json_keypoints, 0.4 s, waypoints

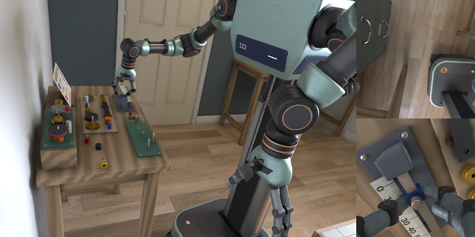R 401 -497 61, 3 -17 -99, 84 -53 12, 19, tips 0 -16 144, 12 15 147, -12 26 147. L 411 361 167, 0 0 -100, 0 -100 0, 126, tips 0 75 145, 12 -74 147, -12 -74 147. Base. Camera 808 603 561, -50 -74 -45, -86 49 15
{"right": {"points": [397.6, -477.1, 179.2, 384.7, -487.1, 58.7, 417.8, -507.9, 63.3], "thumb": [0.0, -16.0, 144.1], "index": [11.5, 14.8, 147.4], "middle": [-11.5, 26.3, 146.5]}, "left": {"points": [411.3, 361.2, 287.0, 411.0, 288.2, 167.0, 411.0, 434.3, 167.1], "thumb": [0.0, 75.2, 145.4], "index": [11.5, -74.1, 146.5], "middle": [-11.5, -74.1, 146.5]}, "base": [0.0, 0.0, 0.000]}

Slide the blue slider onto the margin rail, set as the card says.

{"right": {"points": [396.5, -478.1, 179.4, 389.7, -491.9, 59.7, 410.4, -504.9, 62.6], "thumb": [0.0, -7.2, 147.3], "index": [11.5, 7.0, 143.6], "middle": [-11.5, 26.6, 146.6]}, "left": {"points": [411.0, 361.5, 287.0, 410.9, 288.4, 167.0, 410.9, 434.5, 167.0]}}
